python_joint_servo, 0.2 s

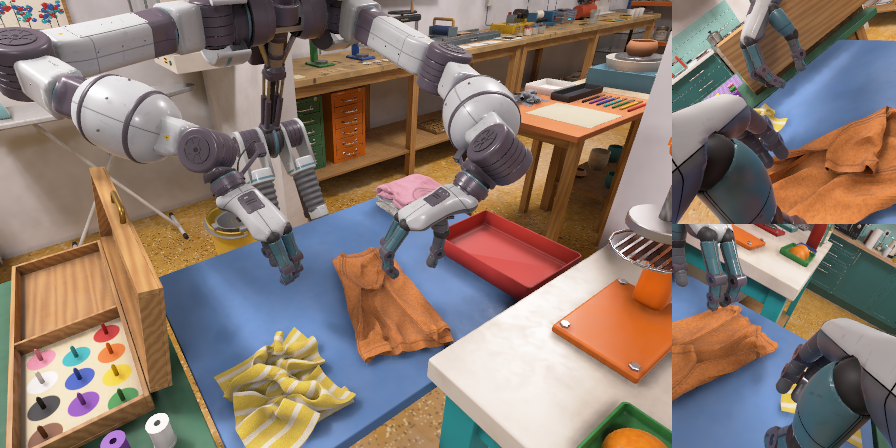R joints 104 74 -102 110 55 -38 52, 699 -371 113, 4 14 -99, 100 6 5, 40, tips 21 27 153, 30 88 154, 6 88 154. L joints 96 5 -81 43 118 -69 -77, 831 -156 103, -4 -13 -99, 24 96 -14, 70, tips 21 -13 153, 30 -104 155, 5 -104 154. Torso joints 486. Base. Camera 1302 -621 585, -73 46 -51, 55 83 -5
right.servo_j([1.817, 1.286, -1.773, 1.919, 0.961, -0.656, 0.915])
right.gripper.move(0.040)
right.move_thumb(0.021, 0.027, 0.153)
right.move_index(0.030, 0.088, 0.154)
right.move_middle(0.006, 0.088, 0.154)
left.servo_j([1.683, 0.090, -1.417, 0.753, 2.058, -1.208, -1.345])
left.gripper.move(0.070)
left.move_thumb(0.021, -0.013, 0.153)
left.move_index(0.030, -0.104, 0.155)
left.move_middle(0.005, -0.104, 0.154)
torso.move(0.486)
base.move(0.000, 0.000, 0.000)

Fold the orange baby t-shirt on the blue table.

right.servo_j([1.814, 1.295, -1.771, 1.931, 0.955, -0.657, 0.918])
right.move_middle(0.006, 0.089, 0.154)
left.servo_j([1.677, 0.107, -1.420, 0.802, 2.036, -1.130, -1.253])
left.gripper.move(0.065)
left.move_thumb(0.022, -0.019, 0.153)
left.move_index(0.030, -0.100, 0.155)
left.move_middle(0.005, -0.102, 0.154)
